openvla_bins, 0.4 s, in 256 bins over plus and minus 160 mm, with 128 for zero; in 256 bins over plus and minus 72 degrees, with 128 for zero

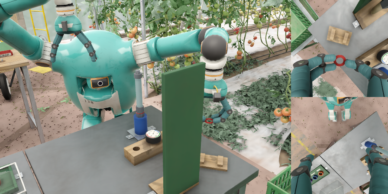R -257 -141 929, 4 91 42, 100 -4 -2, 126, tips 0 -75 146, 12 74 147, -12 74 147. L 201 76 817, 5 91 42, -100 1 9, 19, tips 0 21 130, 12 -16 131, -12 -15 131. Base. Camera 542, -4 -91 -42

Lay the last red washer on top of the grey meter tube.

128 128 128 128 128 128 255 128 128 128 128 128 128 128 128 128 87 59 146 127 105 117 9 128 128 128 128 128 128 128 128 128 128 128 128
